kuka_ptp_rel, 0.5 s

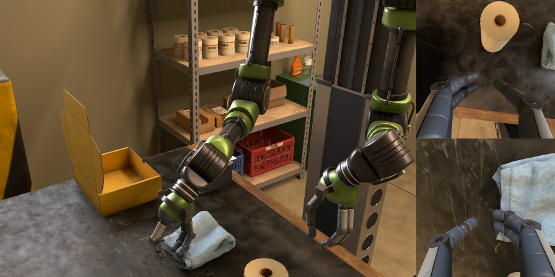R joints -31 16 72 -35 -46 -134, 611 25 898, 21 0 -98, -98 0 -21, 26, tips 0 -22 146, 12 21 147, -12 21 146. L joints 31 -16 126 47 -110 69, 387 288 1000, 34 0 -94, 0 -100 0, 24, tips 0 21 146, 12 -20 147, -12 -20 146. Torso joints 760. Base. Camera 1047 750 1612, -54 -71 -44, -80 61 0

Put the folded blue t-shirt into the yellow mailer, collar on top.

R: PTP_REL {A1 -0.20, A2 -3.03, A3 8.79, A4 1.03, A5 -3.76, A6 -3.12}
R: GRIP(25.7)
L: GRIP(24.3)
